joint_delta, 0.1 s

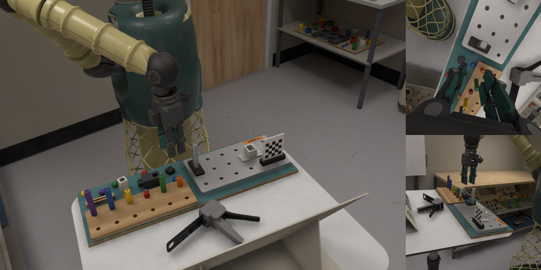R joints 140 19 49 103 -45 -67 -55, 681 0 149, 0 0 -100, 93 37 1, 37. Torso joints 565. Camera 1524 -30 785, -80 11 -59, 18 98 -6

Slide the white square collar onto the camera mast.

R510544477524482499463500
